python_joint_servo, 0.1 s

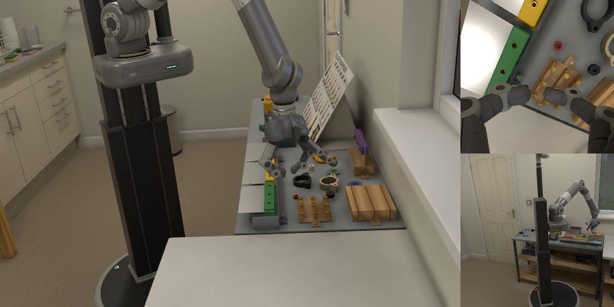R joints -33 55 -10 96 8 36 -82, 573 248 882, 0 1 -100, 8 100 1, 15, tips 0 -21 158, 30 125 157, 0 18 160, -30 123 159. Torso joints 897. Base. Camera 1583 -362 1457, -84 37 -39, 44 89 -10
arm.servo_j([-0.572, 0.952, -0.168, 1.671, 0.135, 0.624, -1.434])
arm.gripper.move(0.015)
arm.move_thumb(0.000, -0.021, 0.158)
arm.move_index(0.030, 0.125, 0.157)
arm.move_middle(0.000, 0.018, 0.160)
arm.move_ring(-0.030, 0.123, 0.159)
torso.move(0.897)
base.move(0.000, 0.000, 0.000)

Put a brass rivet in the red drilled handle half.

arm.servo_j([-0.565, 0.988, -0.133, 1.629, 0.084, 0.625, -1.512])
arm.gripper.move(0.016)
arm.move_thumb(0.000, -0.020, 0.158)
arm.move_index(0.030, 0.126, 0.157)
arm.move_middle(0.000, 0.018, 0.161)
arm.move_ring(-0.030, 0.125, 0.157)
base.move(0.000, 0.000, 0.001)
